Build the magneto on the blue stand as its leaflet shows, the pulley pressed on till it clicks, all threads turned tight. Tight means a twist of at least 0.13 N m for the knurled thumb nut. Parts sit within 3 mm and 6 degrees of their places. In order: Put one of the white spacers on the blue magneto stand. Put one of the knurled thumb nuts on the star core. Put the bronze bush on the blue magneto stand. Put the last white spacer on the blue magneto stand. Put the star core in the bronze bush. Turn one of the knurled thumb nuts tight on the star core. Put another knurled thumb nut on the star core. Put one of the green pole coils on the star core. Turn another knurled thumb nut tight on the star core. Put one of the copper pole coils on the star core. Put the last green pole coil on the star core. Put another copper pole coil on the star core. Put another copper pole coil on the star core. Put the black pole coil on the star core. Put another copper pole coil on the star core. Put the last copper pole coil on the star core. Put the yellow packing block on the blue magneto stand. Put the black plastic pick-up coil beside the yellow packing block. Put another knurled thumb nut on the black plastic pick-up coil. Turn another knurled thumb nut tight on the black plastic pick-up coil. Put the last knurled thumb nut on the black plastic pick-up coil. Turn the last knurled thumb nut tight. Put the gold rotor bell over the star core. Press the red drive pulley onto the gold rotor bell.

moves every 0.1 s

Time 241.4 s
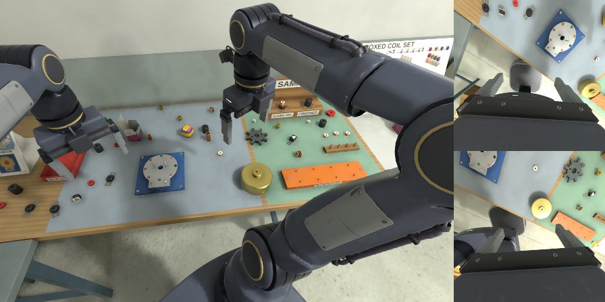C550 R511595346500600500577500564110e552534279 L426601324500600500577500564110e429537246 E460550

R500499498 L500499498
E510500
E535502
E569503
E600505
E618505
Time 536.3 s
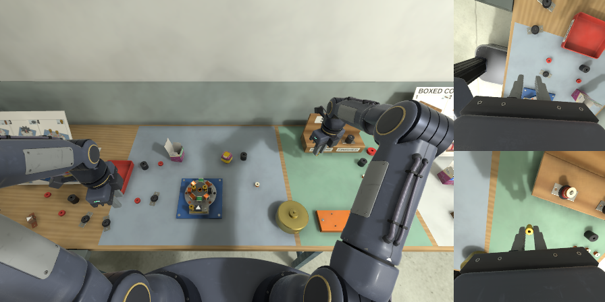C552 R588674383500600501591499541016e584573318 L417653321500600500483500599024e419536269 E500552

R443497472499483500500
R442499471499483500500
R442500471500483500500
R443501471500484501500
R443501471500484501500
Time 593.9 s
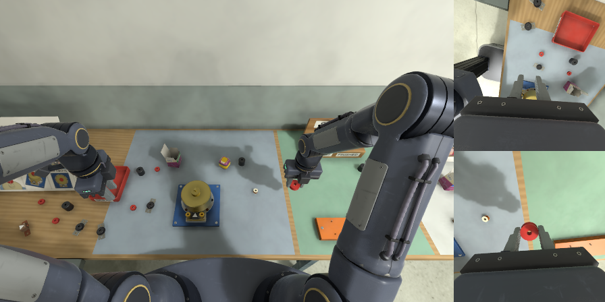C552 R561676348500600500600500496036e569551309 L417641322500600500483500599024e421534261 E500552

B477516500
B490507500
hold
hold
hold
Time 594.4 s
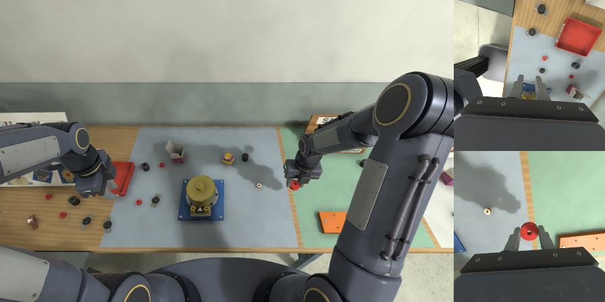C552 R560676347500600500600500496036e567551306 L417641321500600500483500599024e419534259 E500552

hold
hold
hold
hold
R499481499
R493465499
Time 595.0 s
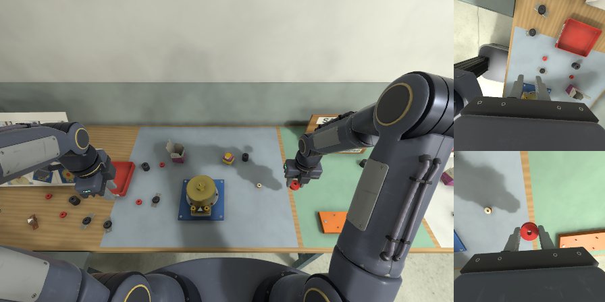C552 R560674347500600500600500496036e567549305 L417641321500600500483500599024e419534259 E500552

R473467498
R453481498
R440492499
R438497498
R438499498
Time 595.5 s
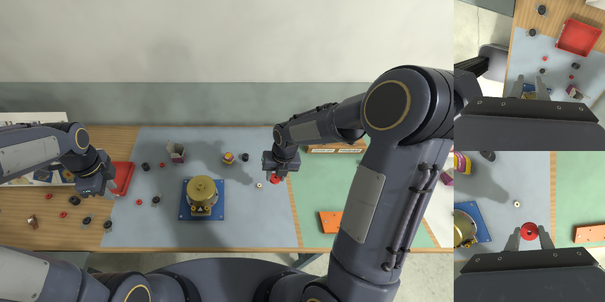C552 R537664347501600500600499496036e555544301 L417641321500600500483500599024e420534259 E500552

R437500497
R438500498
R437499498
R438499498
R438499498
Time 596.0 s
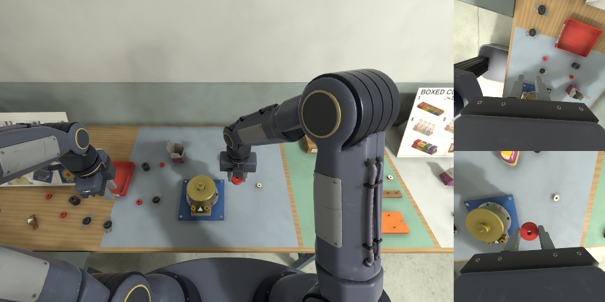C552 R504664346501600500600499496036e536548304 L417641321500600500483500599024e420534259 E500552

R438499498
R441500498
R451505498
R465508498
R482506499
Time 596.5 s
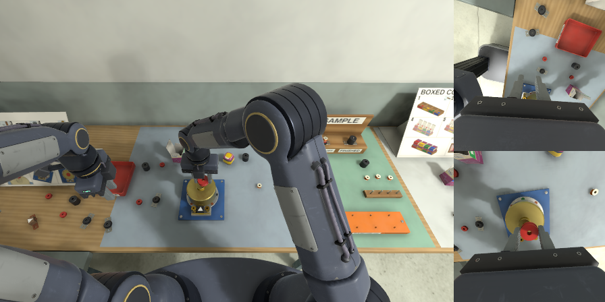C552 R477666346501600500600499496036e518555305 L417641321500600500483500599024e420534259 E500552

R495502499
hold
R501499499
hold
hold
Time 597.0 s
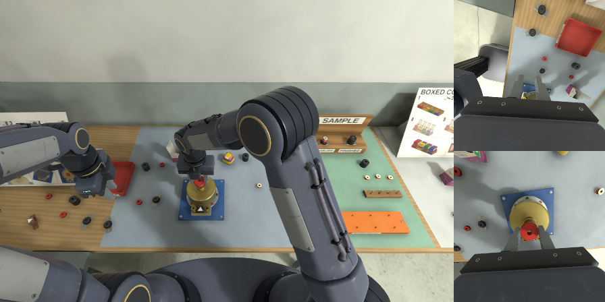C552 R475667346500600500600500496036e517556305 L417641321500600500483500599024e420534259 E500552

R502499499
hold
hold
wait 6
R501505501
R501509501
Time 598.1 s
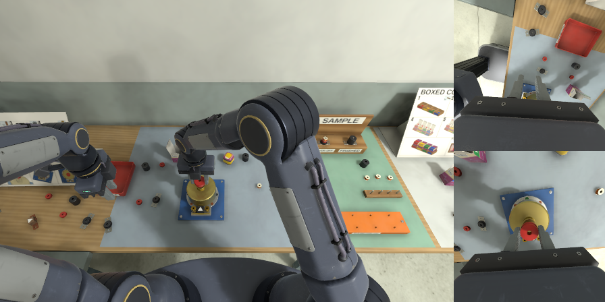C552 R475668346500600500600500496036e517556306 L417641321500600500483500599024e420534259 E500552

R501510501
R501507500
R501504499
hold
hold
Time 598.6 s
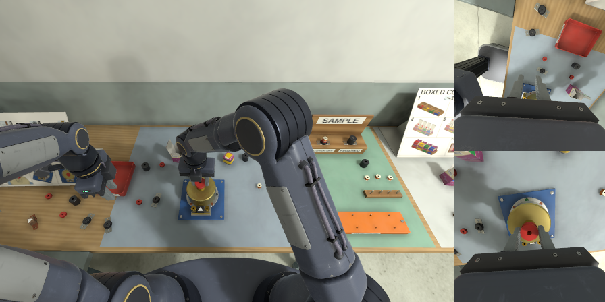C552 R475671346500600500600500496036e516558307 L417641321500600500483500599024e420534259 E500552

hold
R501502499
R501504499
R501506499
R501506499
R501509499
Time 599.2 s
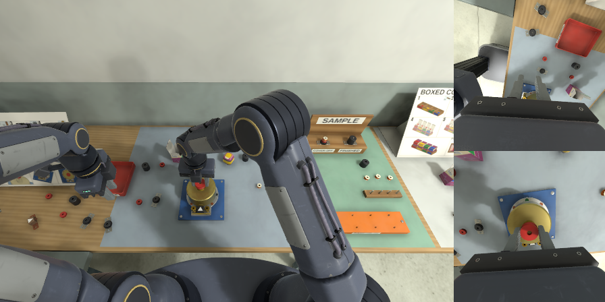C552 R475672347500600500600500496036e515559308 L417641322500600500483500599024e420534259 E500552

R501511499
hold
hold
R502506499
R502502499
R502498499
